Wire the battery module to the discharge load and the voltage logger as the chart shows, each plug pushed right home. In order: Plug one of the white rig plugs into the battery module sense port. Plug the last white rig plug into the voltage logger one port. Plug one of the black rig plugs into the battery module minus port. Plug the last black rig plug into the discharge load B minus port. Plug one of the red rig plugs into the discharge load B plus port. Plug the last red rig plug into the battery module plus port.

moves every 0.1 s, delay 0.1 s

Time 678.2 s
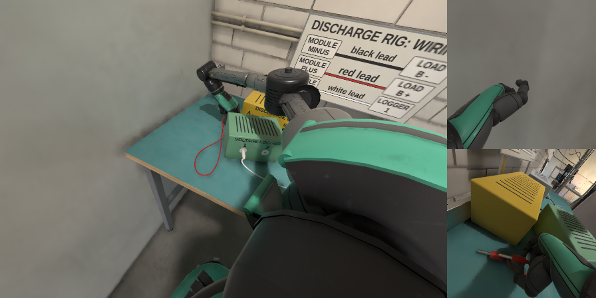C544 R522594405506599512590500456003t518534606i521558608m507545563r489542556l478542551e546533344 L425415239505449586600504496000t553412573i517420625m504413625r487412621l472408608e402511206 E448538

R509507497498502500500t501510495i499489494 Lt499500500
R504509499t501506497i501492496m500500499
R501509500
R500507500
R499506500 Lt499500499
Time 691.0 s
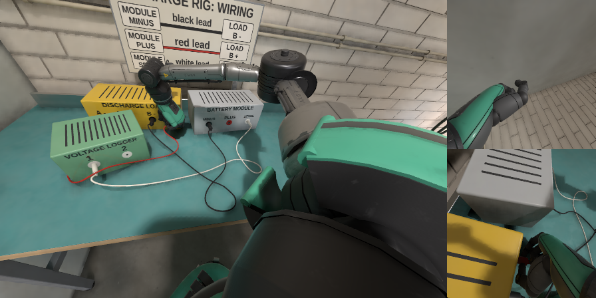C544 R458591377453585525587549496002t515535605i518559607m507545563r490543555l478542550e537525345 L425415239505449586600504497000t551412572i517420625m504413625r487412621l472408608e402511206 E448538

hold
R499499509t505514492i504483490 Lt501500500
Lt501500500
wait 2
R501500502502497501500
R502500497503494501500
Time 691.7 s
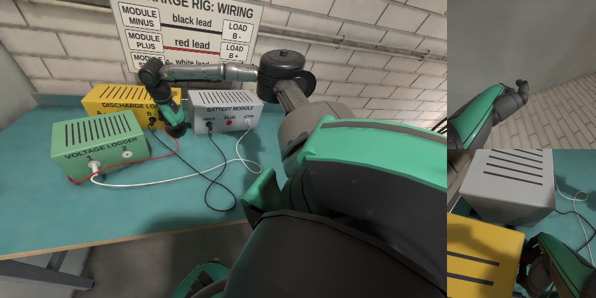C543 R458591377453585525587549496001t514535605i518559607m507545563r490543555l478542550e538525345 L425415238505449586600504497000t553413573i517420625m504413625r487412621l472408608e402511207 E448538

R502500497502495500500
Lt499500500
R501499499500499500500t503513493i503485491
Rt503514493i503484491
Rt502511495i502487493
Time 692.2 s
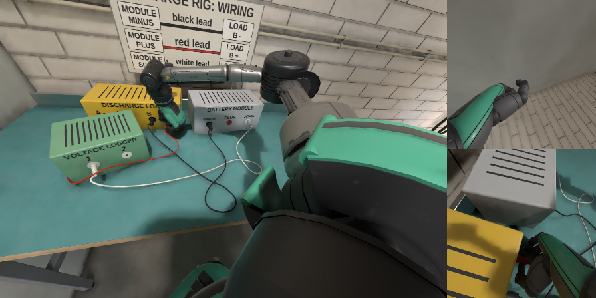C544 R459591376451584525587550503002t516535605i519559608m507545563r490543555l478542550e539525344 L425415239505449586600504496000t552413573i517420625m504413625r487412621l472408608e402511206 E448538

R501500500t500504498i500495498
R500500501t500499500i499500500 Lt499500499
Ri500501500
Rt501498499i500501499
Rt500497500i500502499 Lt499500499
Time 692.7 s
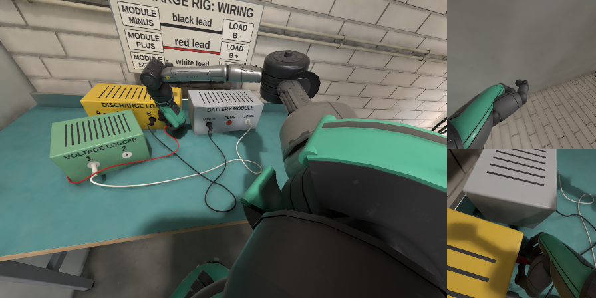C544 R458591376451584525587550503005t516533606i518561608m507545563r490543555l478542550e539525344 L425415239505449586600504496000t551413572i517420625m504413625r487412621l472408608e402511206 E448538

Rt500494500i499506499m500500502r500499501l500499501 Lt499500500
R501499499t501492502i499508500m500499506r500499502l501497503 Lt501500501
R502497498t501495501i499506500m500498507r500499505l500499504
R503494497t501499500i500502500m500499507r500499504l501498505
R504492495m500500506r500498507l501500506
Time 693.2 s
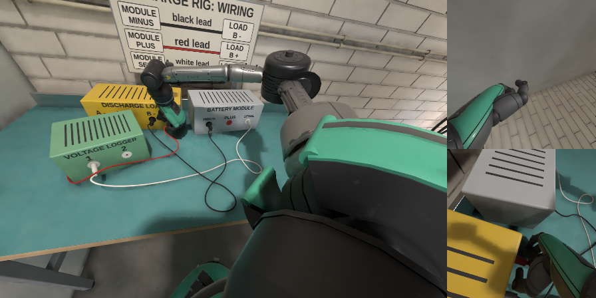C544 R459590375451584525587550503015t517525607i517568608m507543570r490542560l478540554e540525344 L425415239505449586600504496000t552412573i517420625m504413625r487412621l472408608e402511206 E448538

R505490491r500499505 Lt501500500
R507488488r500499505
R507486485r500500502l500500502
R506485482
R505486482r500500501e506493499
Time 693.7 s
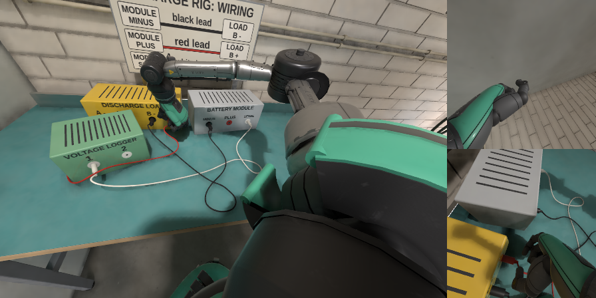C544 R463583368451583525587550503014t517526606i517568607m507544574r490540566l478539560e545524344 L425415239505449586600504496000t553413573i517420625m504413625r487412621l472408608e402511206 E448538

R504488484
R503491489
R502495494 Lt499500500
R501498497
hold
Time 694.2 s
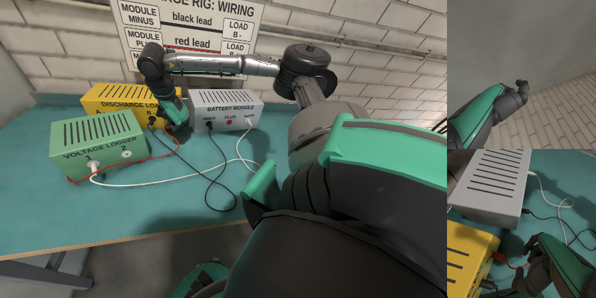C544 R464579363451584525587550503014t517526606i517568607m507544574r490540566l478539560e547521343 L425414238505449586600504496000t552413573i517420625m504413625r487412621l472408608e402511206 E448538

hold
hold
Lt499500499 E509500
E532500
Lt499500499 E563500
E585500
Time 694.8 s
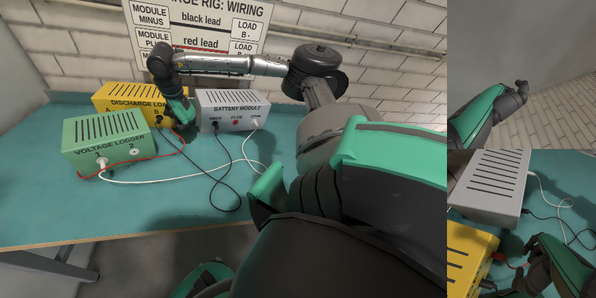C545 R479579366454584530587550493014t517526606i517568607m507544574r490540566l478539560e559521337 L427414247514449585599504485000t551412572i517420625m504413625r487412621l472408608e400511217 E455538

Lt501500501 E589500
E569500
hold
hold
Lt501500500
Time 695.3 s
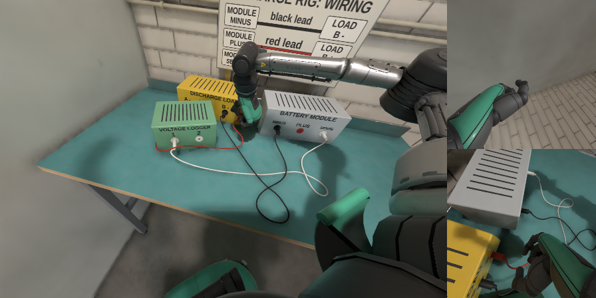C547 R524578366467584544580550466014t517526606i517568607m507544574r490540566l478539560e591521312 L436413270541449575589504454000t552413573i517420625m504413625r487412621l472408608e401510251 E474538

hold
hold
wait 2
R500495500
R500489500 Lt499499500
R500482501502500498500
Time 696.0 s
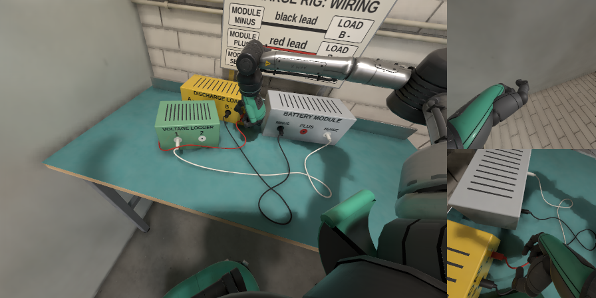C547 R525576366467584544579550465014t517526606i517568607m507544574r490540566l478539560e591520311 L436413270542449575588504453000t553412573i517420625m504413625r487412621l472408608e401510251 E474538

R500477503504500495500 Lt499500500
R499474506508500491500
R499474509512499489500
R500478511518497487500
R501484512521495486500 Lt499500499
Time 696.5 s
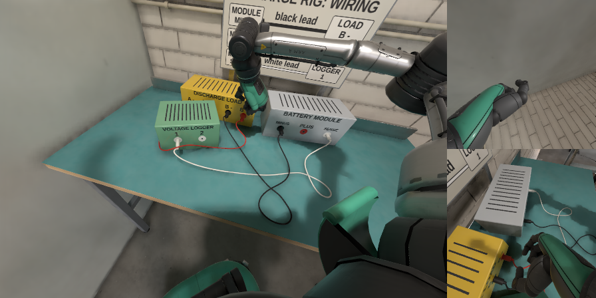C547 R526563370480578559588541476014t517526606i517568607m507544574r490540566l478539560e587515313 L436413270542449575588504453000t552412573i517420625m504413625r487412621l472408608e401510251 E474538

R501489511521494489500e496493500
R500493509518494492500
R501495506513495495500 Lt501500501
R501498503509497498500
Lt502500501
